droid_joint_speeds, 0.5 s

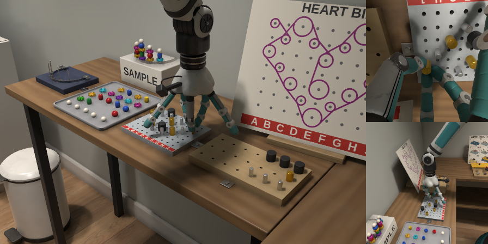R joints 0 56 85 0 39 -34, 661 -3 844, 0 0 -100, 83 55 0, 10, tips 0 -14 147, 106 -35 135, 8 10 147, -8 11 147, -103 -34 137. Torso joints 756. Base. Camera 53 -538 1280, 64 60 -47, 68 -73 -1

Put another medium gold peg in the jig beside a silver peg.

[0.00, 0.02, -0.01, 0.00, -0.01, 0.00, 1.00, 0.000, 0.000, 0.000, 0.000, 0.000, 0.000, 0.000, 0.000, 0.000, 0.000, 0.000, 0.000, 0.000, 0.000, 0.000, 0.000, 0.000, 0.000, 0.000]
